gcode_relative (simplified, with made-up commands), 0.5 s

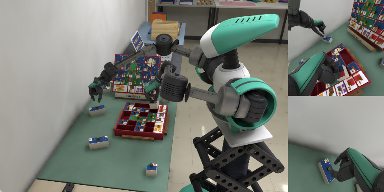R 679 -311 89, 0 1 -100, 81 -59 0, 10, tips 16 29 124, 15 64 125, 6 43 74, -10 40 66, -21 39 59. L 368 -240 114, -16 -8 -98, -96 26 13, 1, tips 15 -35 124, 16 -57 126, 7 -44 68, -10 -41 60, -22 -40 54. Base. Camera 533 1078 826, -8 -88 -46, -100 9 0

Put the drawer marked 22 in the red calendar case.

T1 G91 G1 X0.0 Y0.0 Z0.0 A0.0 B0.0 C0.0 S10.0
T2 G91 G1 X-0.7 Y-3.4 Z-13.6 A0.1 B0.2 C2.3 S0.1
